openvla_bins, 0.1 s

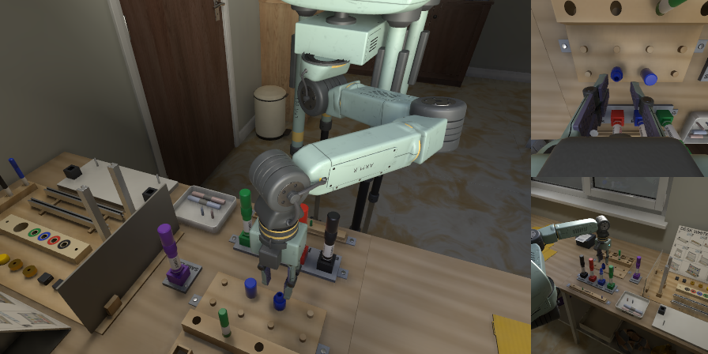R 24 196 602, 2 78 62, -92 -23 31, 36. Base. Camera 1355, -2 -78 -62

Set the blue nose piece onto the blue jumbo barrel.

129 129 129 128 128 128 76 128 128 128
